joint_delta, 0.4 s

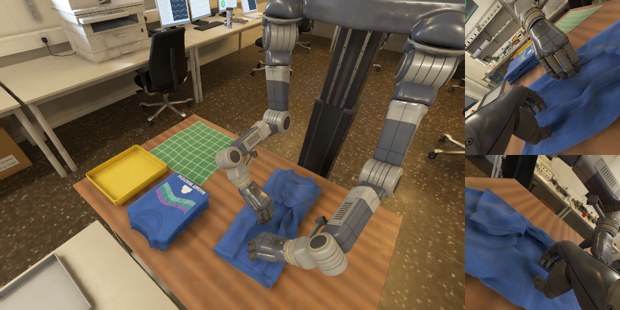R joints -43 18 44 76 30 -89 -90, 417 -12 819, 0 9 -100, -1 100 9, 24, tips 16 30 122, 21 69 124, 4 70 124, -12 69 122, -28 71 109. L joints 12 34 -22 52 55 -77 -86, 529 84 820, 1 -10 -100, -11 99 -10, 34, tips 15 -23 124, 21 -72 125, 4 -72 125, -13 -69 122, -28 -71 109. Torso joints 668. Base. Camera 834 195 1514, -57 -46 -68, -63 77 1

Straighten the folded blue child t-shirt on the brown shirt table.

R507498504500508494491487t500508499i500494500m500494500r500495500l500495500 L505500501499500496494491t500495500i500506500m500505500r500505500l500505500 B500500500
